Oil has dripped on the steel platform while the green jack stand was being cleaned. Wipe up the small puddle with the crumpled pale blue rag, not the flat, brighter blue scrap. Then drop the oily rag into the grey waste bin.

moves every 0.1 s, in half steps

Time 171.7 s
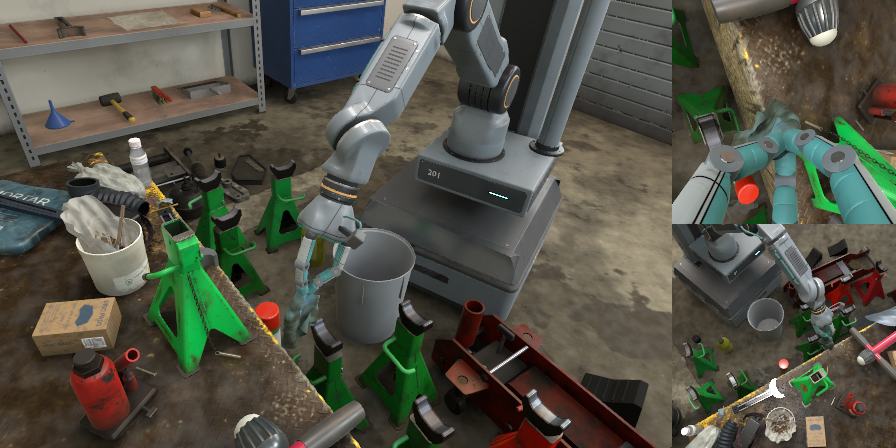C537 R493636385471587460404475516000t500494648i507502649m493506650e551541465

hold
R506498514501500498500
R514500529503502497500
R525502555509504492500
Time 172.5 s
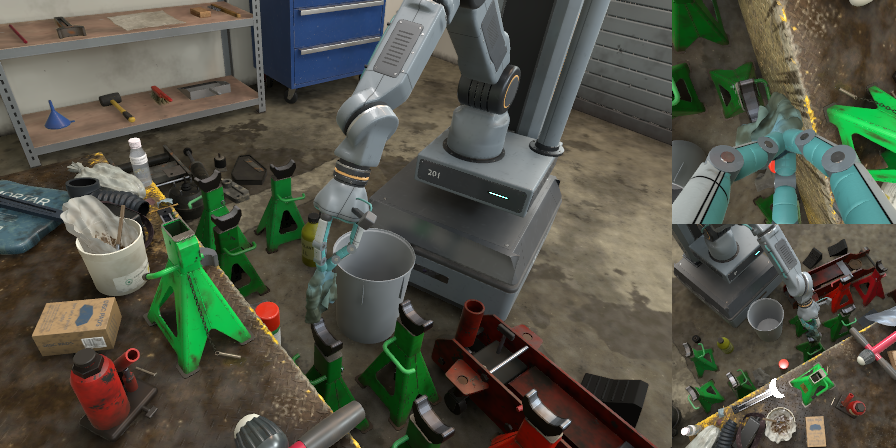C537 R501638404477592469403482518000t500494648i507502649m493506650e553533472

R555510618520508481500t500515492i480490487m521487486
R555510618520508481500t500517490i478489485m523485484
R554510620520508481500t500518489i476488483m525484482
R554510620522508483500t500520488i474487481m527483480
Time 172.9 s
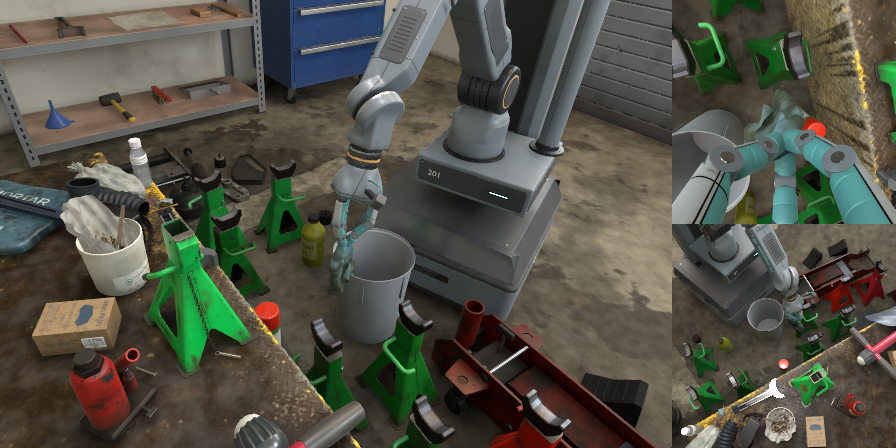C537 R510640424486597481403490520000t500494648i507502649m493506649e556526479

R554512620522508483500t500521487i473486480m528483479
R555512618522508483500
R555512618520508481500
R555512618520508481500
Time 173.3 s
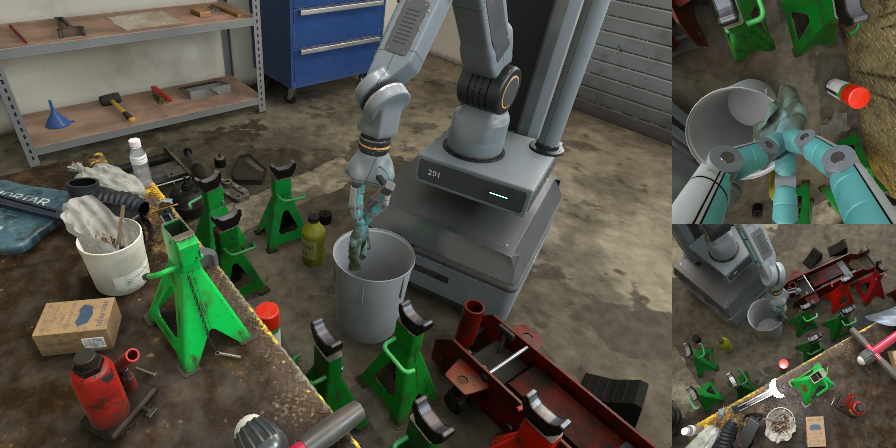C537 R520642444494600492403496524000t500494648i507502649m493506649e558521486

R552516615520508481500
R547536608520508483500
R543558594520506483500
R530588567517504486500t500518489i476488483m525484482
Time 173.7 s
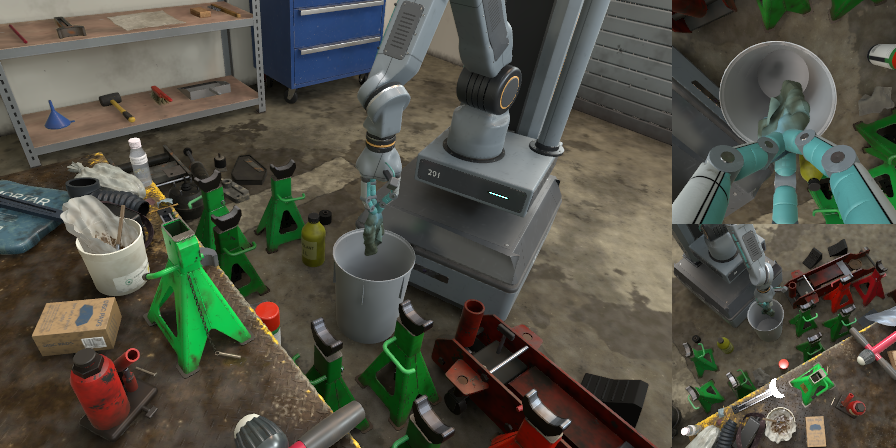C537 R528649462504600503404503528000t500494648i507502649m493506649e557519490

R518608539514502489500t500513493i482492489m518488488
R508618517509502492500t500511494i484493491m516489490
R502612507506502493500
R499590502504500495500t500513493i482492489m519488488
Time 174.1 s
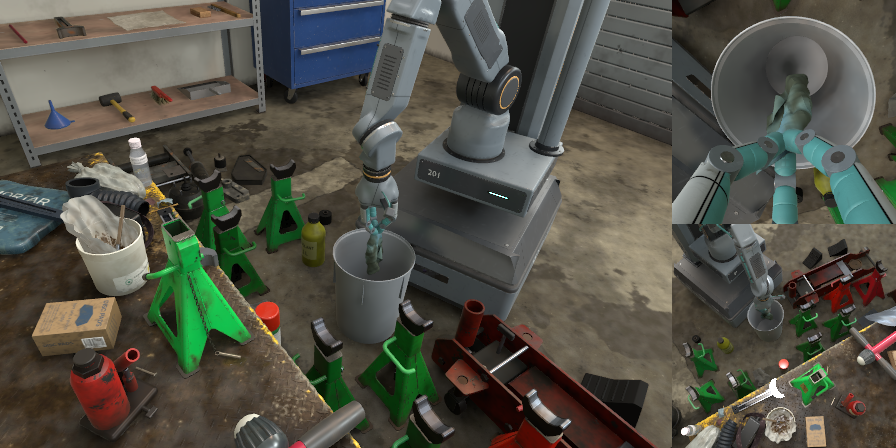C537 R529668465509599508405506529000t500494648i507502649m493506650e546531481

R500566500503500497500t500515492i480490487m521486486
R500538500t500513493i482492489m519488488
Rt500511494i484493491m516489490
hold
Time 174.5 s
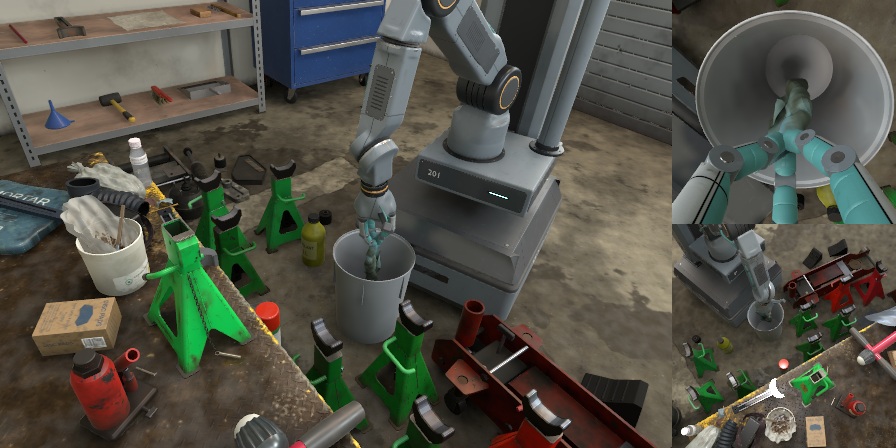C537 R529674465510599510405507529000t500494648i507502649m493506650e541538477

hold
Ri484493490
hold
Ri485493491m515490490
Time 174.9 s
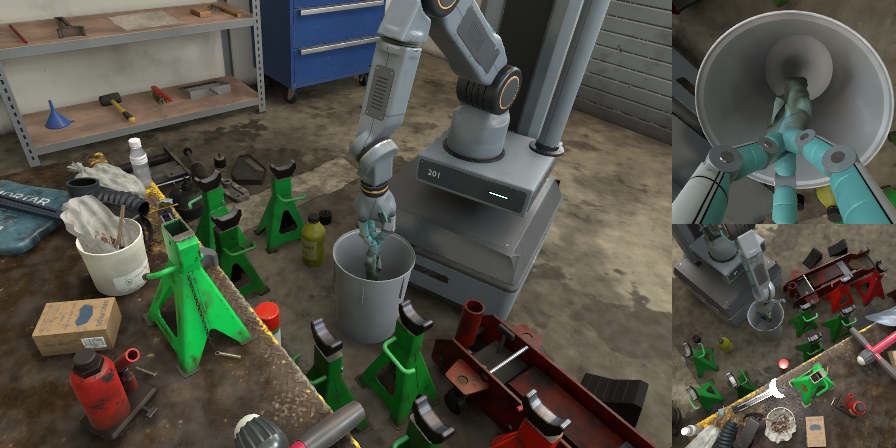C537 R529674465510599509405507529000t500494648i507502649m493506650e541538477

R500496500t500498498i497500496m504497495
R500494500t500477500i517512499m483508498
R500492500t500465500i528518498m472515497
R500492500t500473499i529518499m471516499
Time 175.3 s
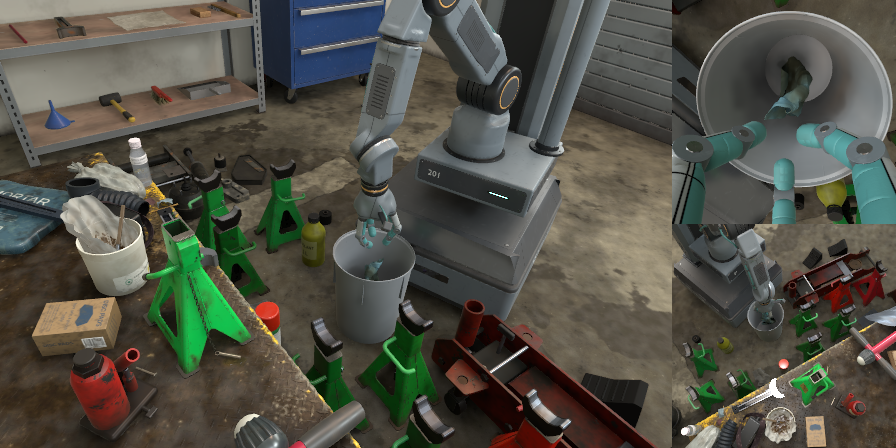C537 R529674465510599509405507529042t500468648i524513647m476514647e542537477

R500492500t500482498
R500490500m492505500
R501478502i503502500
R501462502
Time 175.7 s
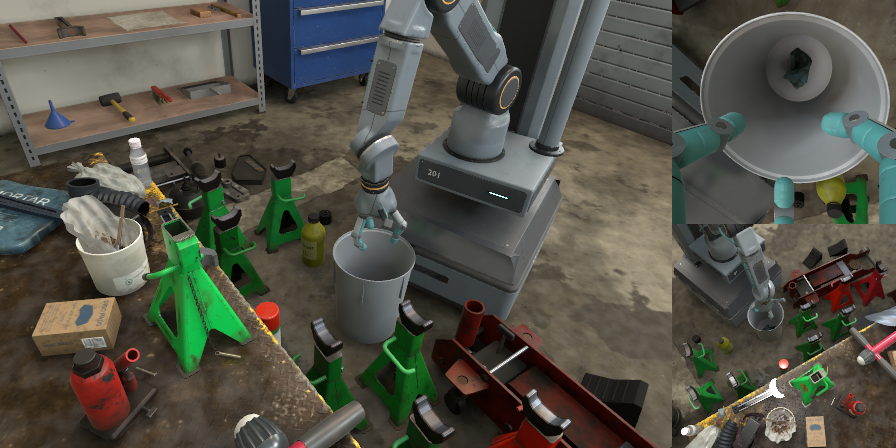C537 R529671465510599509405507529070t500457646i537521646m463522647e543536478

R503440505
R505422506
R504410507
R504406507
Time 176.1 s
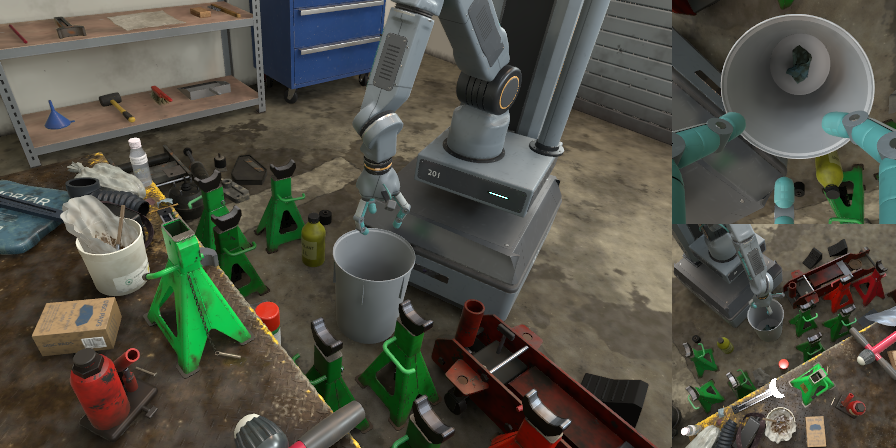C537 R530659466510599509405507529070t500457646i537521647m463522647e548528483

R504406507
R505410506
R503422505
R503440505
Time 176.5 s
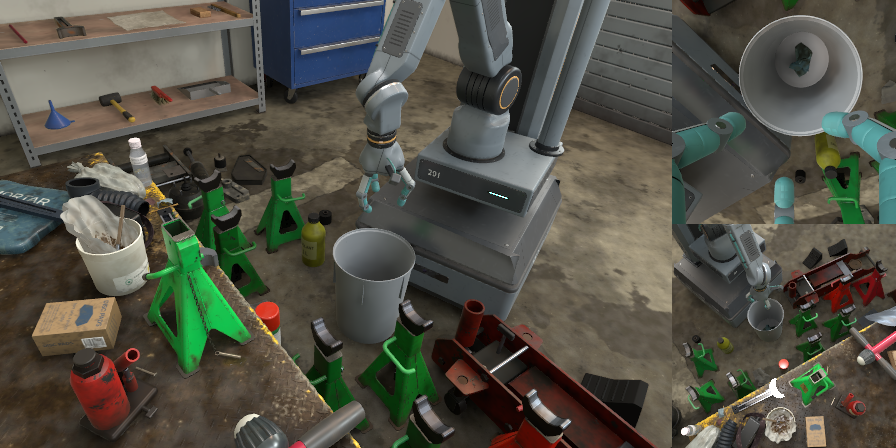C537 R530645467510599509405507529070t500457646i537521647m463522647e557519491

R501464502
hold
hold
hold
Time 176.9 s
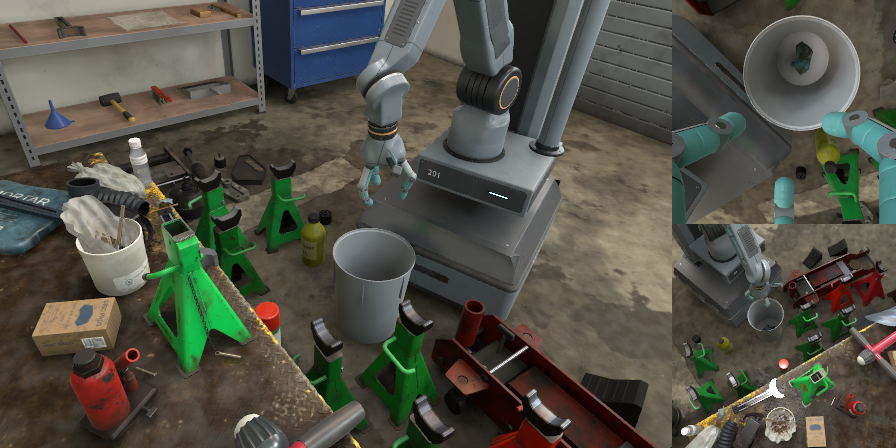C537 R531642467510599509405507529070t500457646i537521647m463522647e559517494

hold
hold
hold
hold
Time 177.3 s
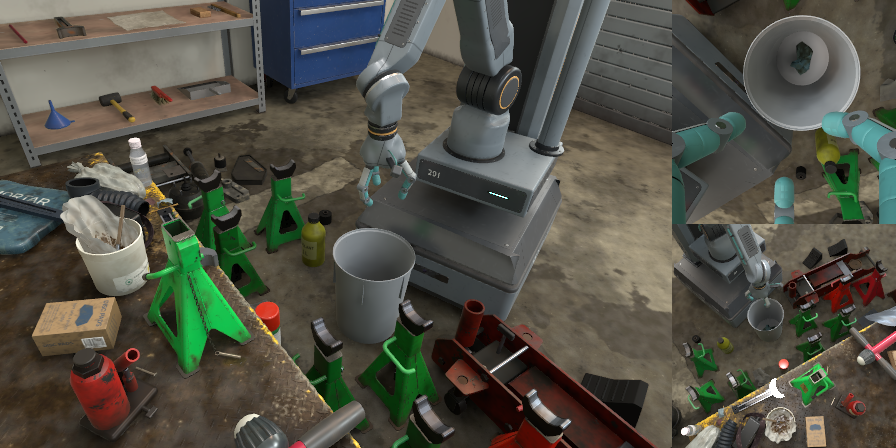C537 R531642467510599509405507529070t500457646i537521647m463522647e559517494

hold
hold
hold
hold
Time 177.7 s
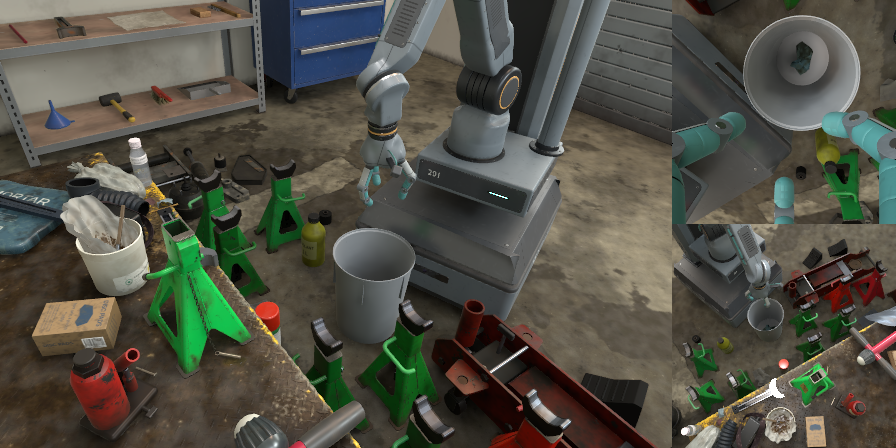C537 R531642467510599509405507529070t500457646i537521647m463522647e559517494

hold
hold
hold
hold
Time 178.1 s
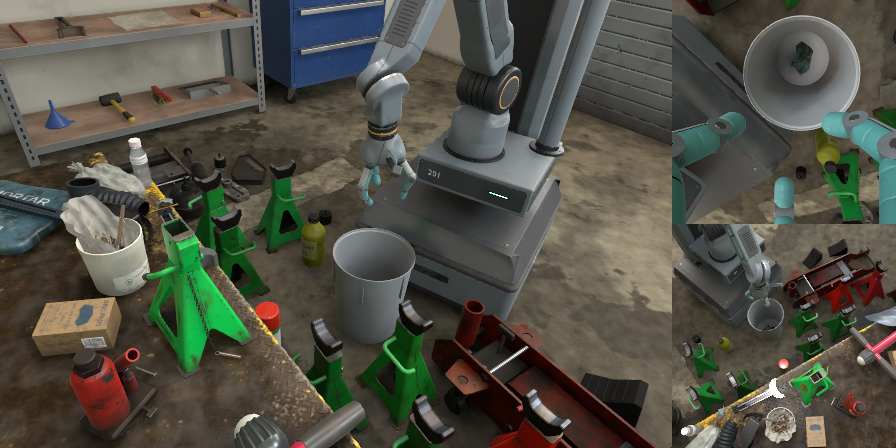C537 R531642467510599509405507529070t500457646i537521647m463522647e559517494

done
